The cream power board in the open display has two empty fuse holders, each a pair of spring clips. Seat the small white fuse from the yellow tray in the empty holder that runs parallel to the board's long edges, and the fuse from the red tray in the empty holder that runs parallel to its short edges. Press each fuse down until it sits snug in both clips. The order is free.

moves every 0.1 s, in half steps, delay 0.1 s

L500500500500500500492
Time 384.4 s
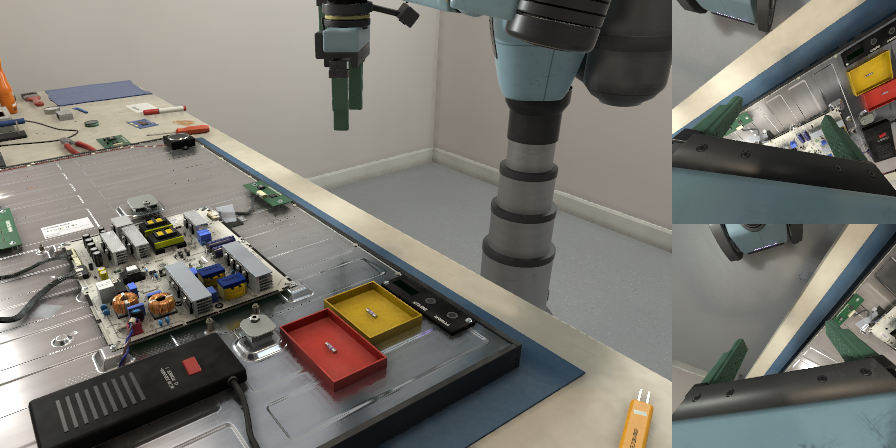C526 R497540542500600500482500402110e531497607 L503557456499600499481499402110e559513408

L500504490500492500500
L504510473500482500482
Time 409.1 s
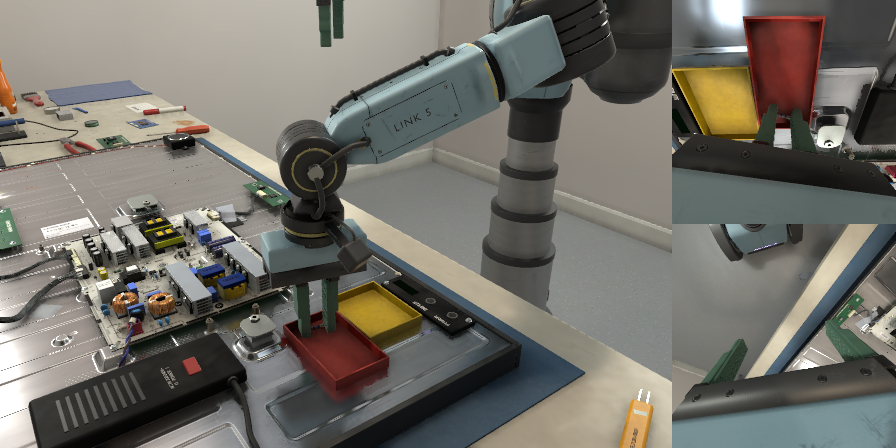C526 R497540542500600500482500402110e531497608 L493604389500600500405500467019e559521408

L500500500500500500496
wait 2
L500484500
L498466501500498500500
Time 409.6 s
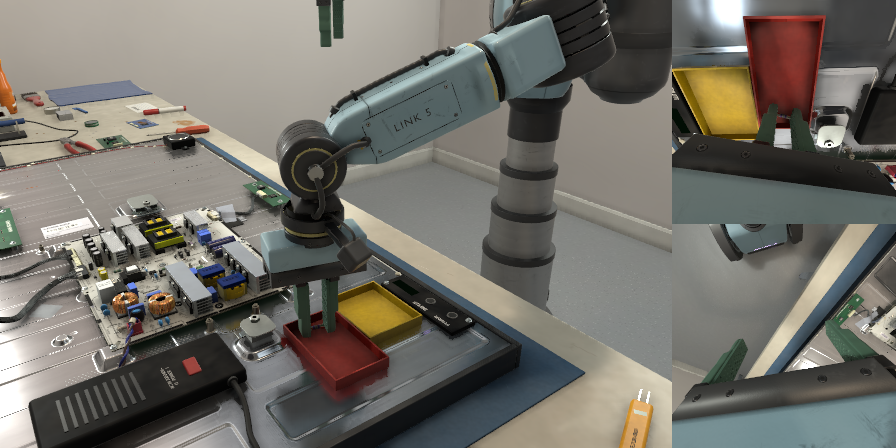C526 R497540542500600500482500402110e531497608 L493604389500600500405500467019e559521408

L486448512500496500500
L469440526500492500500
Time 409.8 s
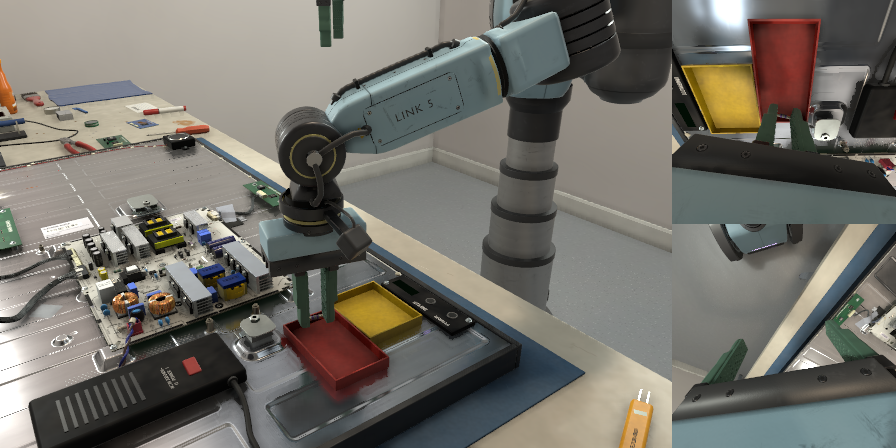C526 R497540542500600500482500402110e531497608 L492599389500600500406500466019e560521408

L446446545499490498500
Re501500502 L430460557499490498500e441488523
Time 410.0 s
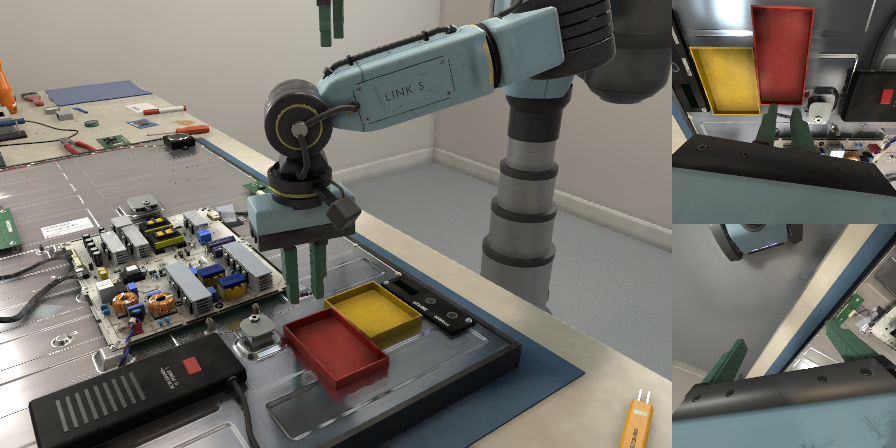C526 R497540542500600500482500402110e531497608 L488592393499600500407499463019e560520408

L420472564500490500500
L419480565501488502500
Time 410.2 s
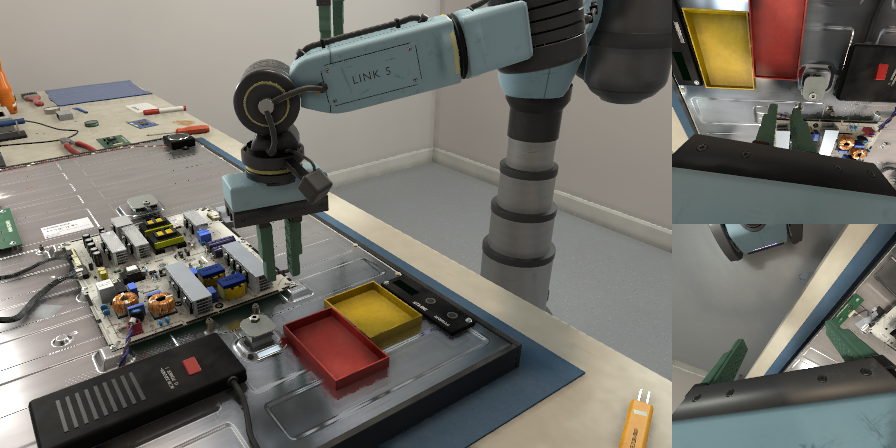C526 R497540542500600500482500402110e531497608 L480589399500600500409500460019e553519410

L420496567500488500500
L419502565500490500500
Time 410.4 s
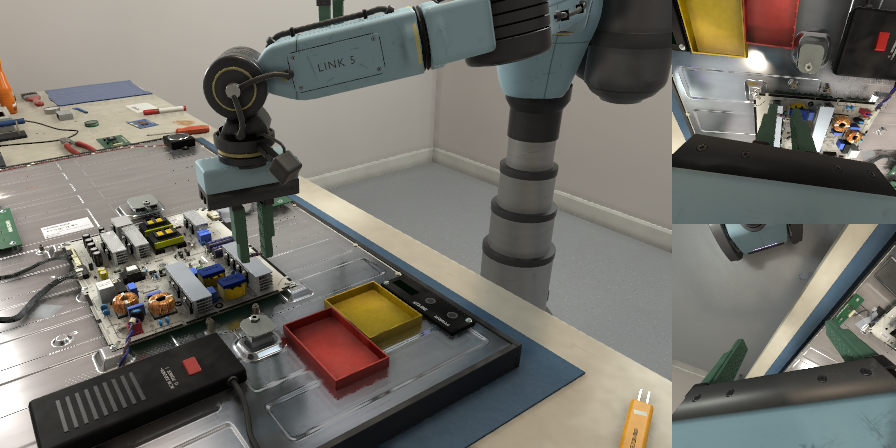C526 R497540542500600500482500402110e531496608 L471587406500600500411500455019e545518414

L419508565500490500500
L424512562500490500500
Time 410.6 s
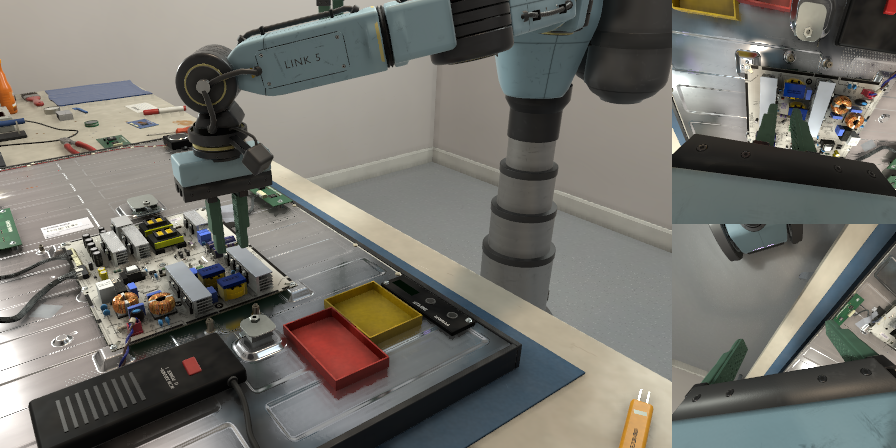C526 R497540542500600500482500402110e531496608 L464587412500600500412500453019e537518420

L435518554500490500500
L449522542501490502500
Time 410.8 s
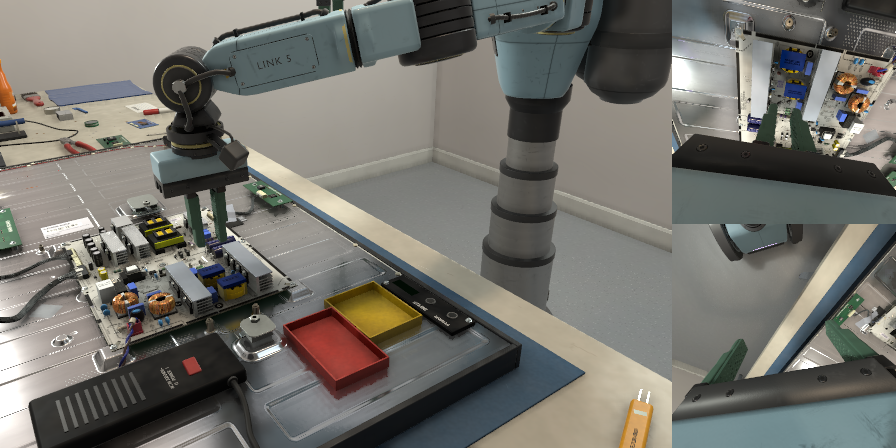C526 R497540542500600500482500402110e531496608 L454589420501600500414500449019e528520427

L469522526501490502500
L485520513
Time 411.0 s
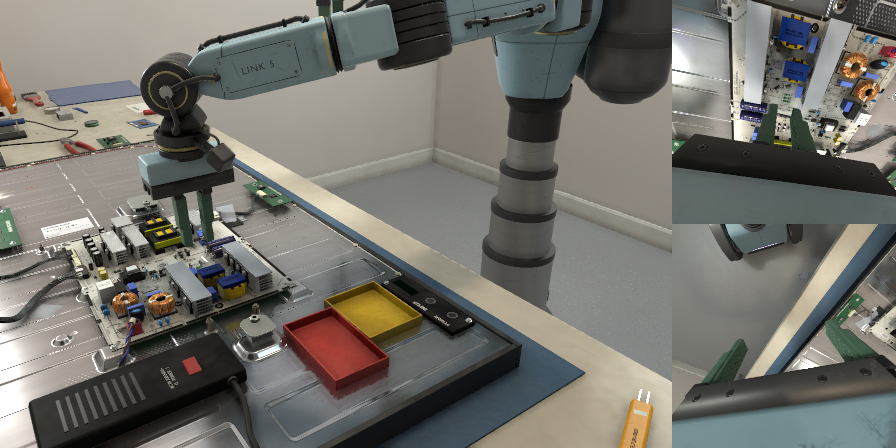C526 R497540542500600500482500402110e531496608 L449591424500600501416500445019e522522434

L493514505498496501500
hold
